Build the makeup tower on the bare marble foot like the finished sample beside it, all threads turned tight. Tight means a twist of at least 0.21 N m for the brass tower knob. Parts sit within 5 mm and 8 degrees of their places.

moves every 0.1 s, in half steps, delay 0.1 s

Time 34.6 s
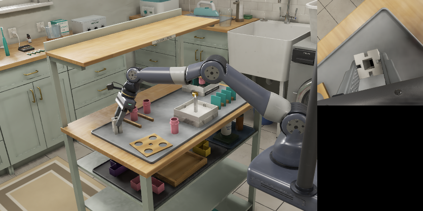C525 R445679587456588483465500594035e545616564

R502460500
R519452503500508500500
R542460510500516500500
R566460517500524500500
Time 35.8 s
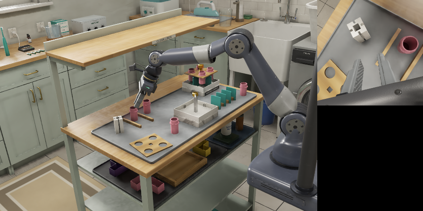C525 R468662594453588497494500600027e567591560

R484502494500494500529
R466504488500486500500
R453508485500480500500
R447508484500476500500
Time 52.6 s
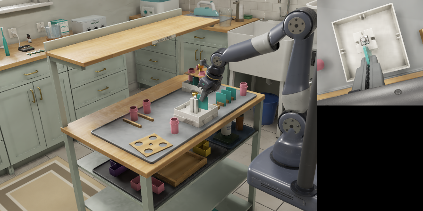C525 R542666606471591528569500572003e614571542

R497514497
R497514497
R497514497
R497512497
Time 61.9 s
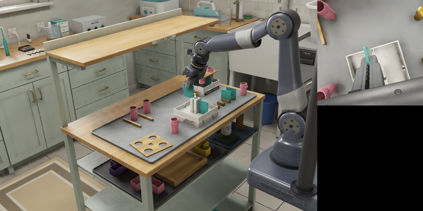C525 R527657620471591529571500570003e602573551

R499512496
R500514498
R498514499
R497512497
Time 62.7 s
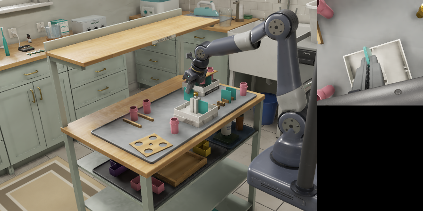C525 R527661620471591529571500570003e601573552

R499514496
R499514496
R497512497
R498512499
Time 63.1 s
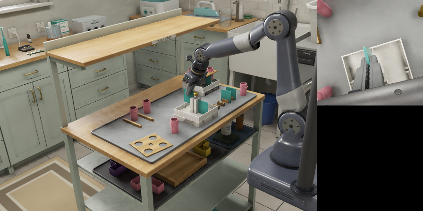C525 R527663620471591529571500570003e600574552

R499514496
R499514496
R499512496
R498512499
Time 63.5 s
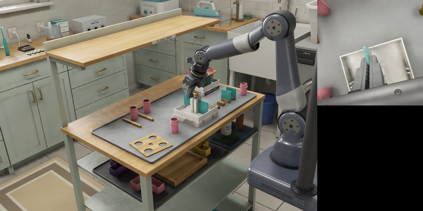C525 R528666620471591529571500570003e600574553

R498512499
R499512496
R499514496
R498516499
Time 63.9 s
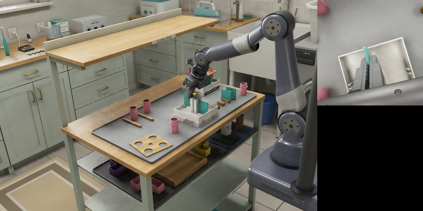C525 R528668620471591529571500570003e599574554

R498514499
R499512496
R499512496
R497514497
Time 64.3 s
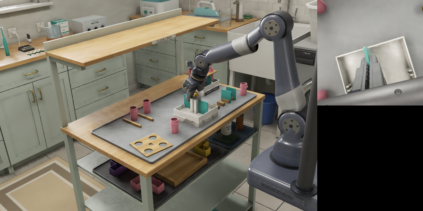C525 R528671620471591529571500570003e598575554

R497512497
R497510497
hold
R497502497
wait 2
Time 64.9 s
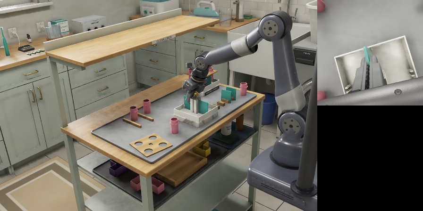C525 R527672620471591529571500570003e597575555

R500502498
hold
hold
R497502497500500500513
hold
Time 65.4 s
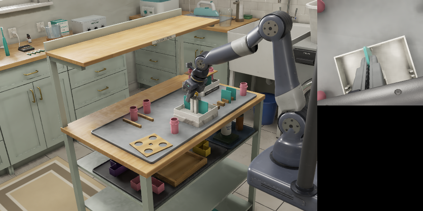C525 R528672620471591529571500570003e597575555

R499502496
hold
hold
hold
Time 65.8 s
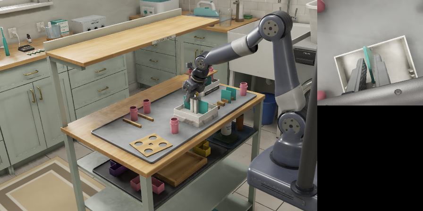C525 R528672620471591529571500571016e597575555

hold
hold
R504484491
R509466485
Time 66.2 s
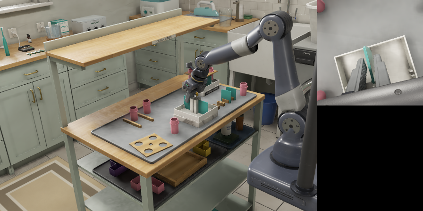C525 R528671620471591529571500571016e598574554

R512450483
R512442483
R511434487
R512434497500500500506
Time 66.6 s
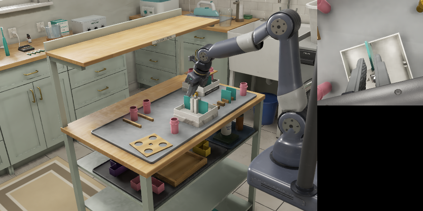C525 R531659617471591529571500570016e606572548

R526450512
R545472524
R567490537
R579500544
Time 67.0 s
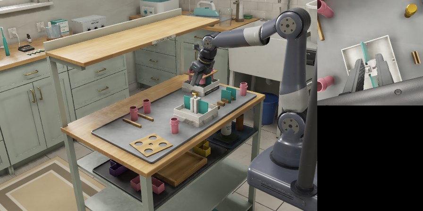C525 R538650621470591529571501571022e612571545

R586502547501498498500
R586502549
R584502547
R584506547
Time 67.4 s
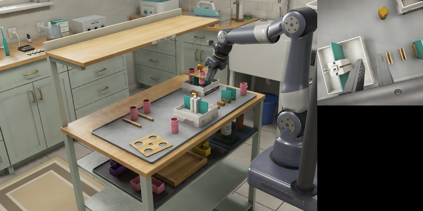C525 R557650632470591529570500571022e615571544

R583522545500500500500
R577540543
R565554537
R550560529
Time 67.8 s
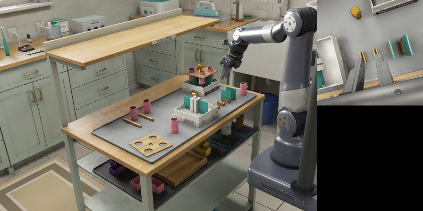C525 R575655642470591529570501572022e616571549

R533552518
R519536512
R509518504
hold
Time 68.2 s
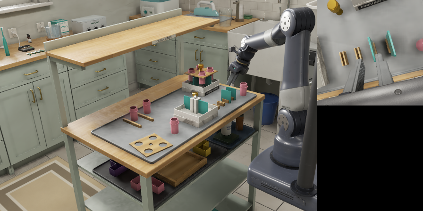C525 R582665646470591529570501572022e615572554

R497502497
hold
R496504499
R492516502
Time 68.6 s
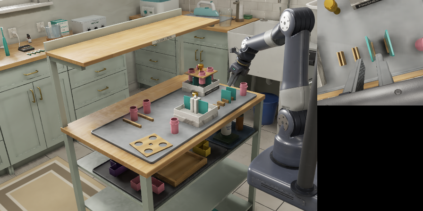C525 R582665647470591529570500571022e615572554

R487530507
R484540510
R482546511
R484544510
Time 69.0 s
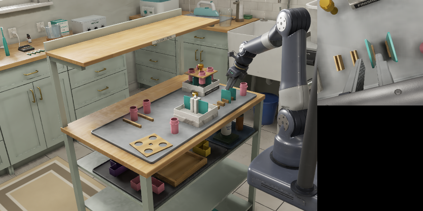C525 R579673649470591529570500572022e613574560

R488536509
R489528507
R491522504
R494514501
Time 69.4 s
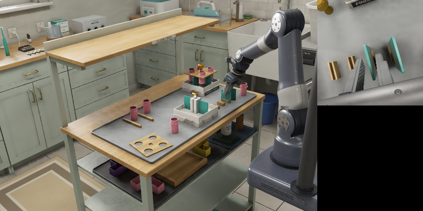C525 R577679651470591529570500572022e611575566

hold
hold
R497500497500500498478
hold
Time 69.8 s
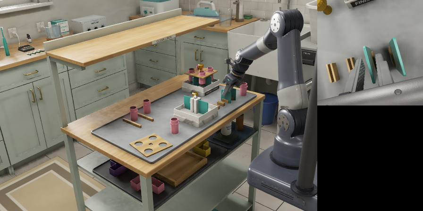C525 R577680651471591529570500572018e611576566

hold
hold
hold
hold
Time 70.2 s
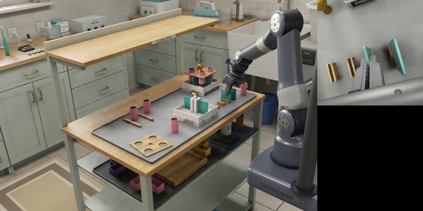C525 R577680651471591529570500572003e611576566

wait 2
R500482498
R497462497500498500500
R492448492502492500500
R484446487500486500500
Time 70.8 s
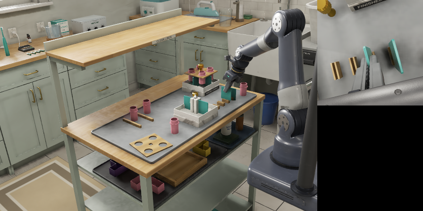C525 R577673651470591528568500573003e612574562

R474456480500476500500
R469474475500468500500
R467480473500464500500
R467480473500464500500
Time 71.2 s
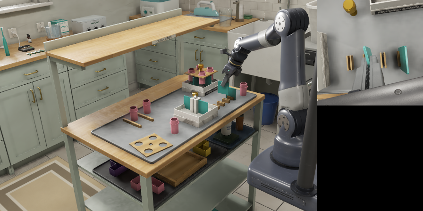C525 R571665646465591521550500586003e612573559

R468480471500464500500
R468482471500464500500
R468482473500464500500
R468482473500466500500
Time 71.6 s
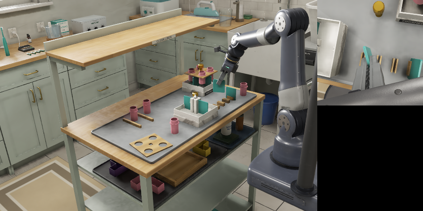C525 R565660640460591511525500597003e612573558

R468482473500464500500
R470482472500464500500
R470482472500464500500
R470482470500464500500
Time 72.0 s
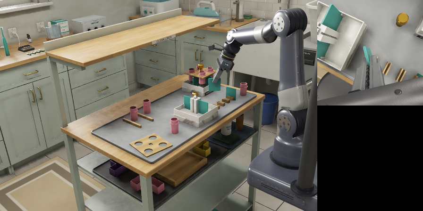C525 R558656635459591500498499600003e610573559

R470482470500464498500
R470482472500466498500
R470484472498466500500
R470486470498464500500
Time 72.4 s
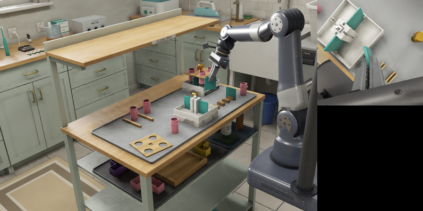C525 R552651629461591488471500596003e608574560

R470490470500464500500
R470494472500464500500
R472498472500464500500
R472500472500464500500
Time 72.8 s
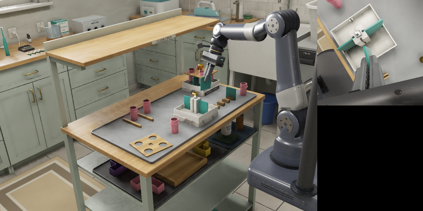C525 R546650623466591478446500584003e605575562

R475502473500468500500
R476504477500472500500
R484514485500482500500
R492522492500492500500
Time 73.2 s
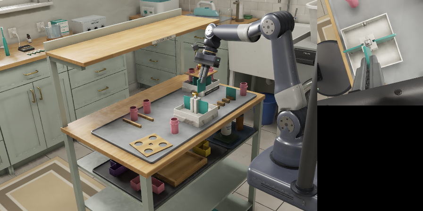C525 R542650619471591471430500571003e601577564

R499516496
R500506498
R500502498
hold
R500502498500498500500
hold
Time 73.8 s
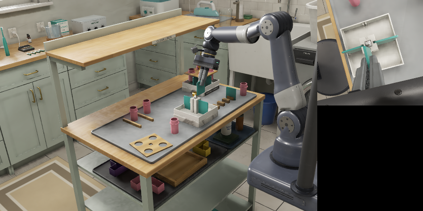C525 R542652619471591471429500570003e601577565

R500504498
R500506498
R500510498
R500512498
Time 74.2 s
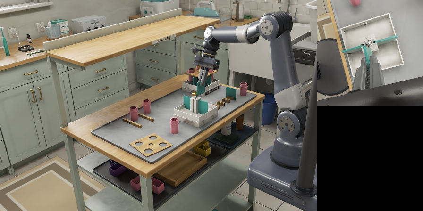C525 R542653619471591470428500570003e600577565

R499512496
R499512496
R497514497
R498514499
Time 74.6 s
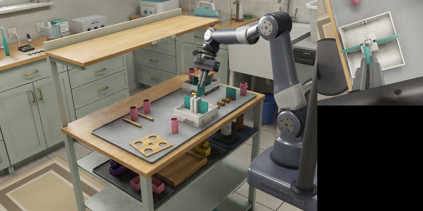C525 R542656619471591470428500570003e600577566

R498512499
R500512498
R499512496
R499512496
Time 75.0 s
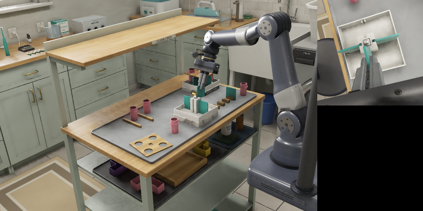C525 R542658619471591470428500570003e600577566

R500512498
R500512498
R500512498
R498512499
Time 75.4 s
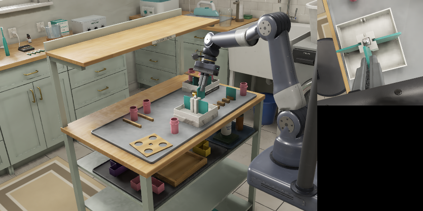C525 R542660619471591470428500570003e599578567

R498514499
R499514496
R499512496
R500512498
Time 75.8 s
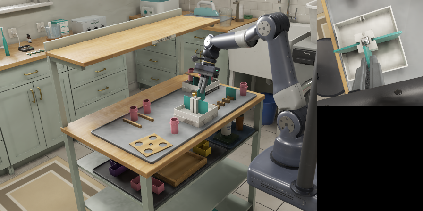C525 R542663619471591470428500570003e599578568

R500512498
R500512498
R497512497
R498512499
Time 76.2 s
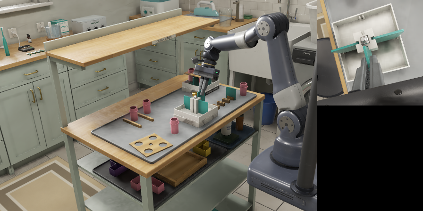C525 R542665619471591470428500570003e598579568

R500512498
R500512498
R499512496
R499512496
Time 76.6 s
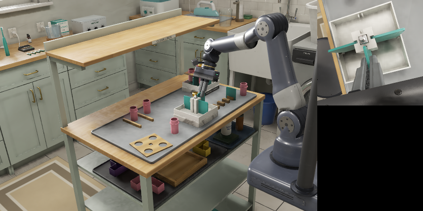C525 R542667619471591470428500570003e598579569

R500512498
R500512498
R500512498
R498512499
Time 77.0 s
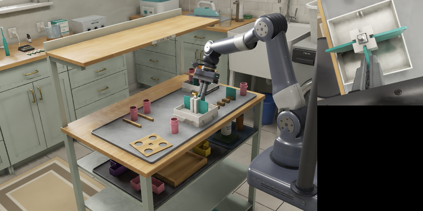C525 R542670619471591470428500570003e598579570

R498512499
R499512496
R499510496
hold
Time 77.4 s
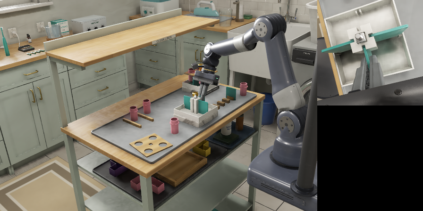C525 R542672619471591470428500570003e597580570

hold
R500502498
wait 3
R499502496500500500513
hold
hold
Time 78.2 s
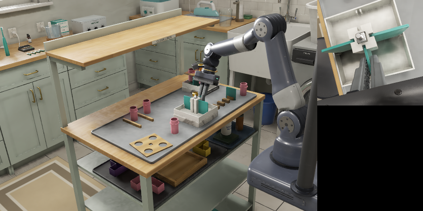C525 R542672618471591470428500570015e597580570

hold
hold
hold
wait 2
R500502498
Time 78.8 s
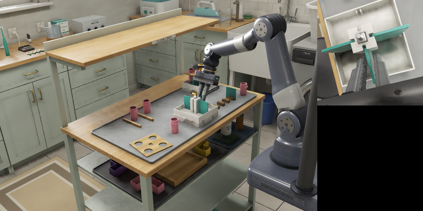C525 R542672618471591470428500570016e597580570

hold
hold
R505484505
R513466511502502500500
R521454517502506500500
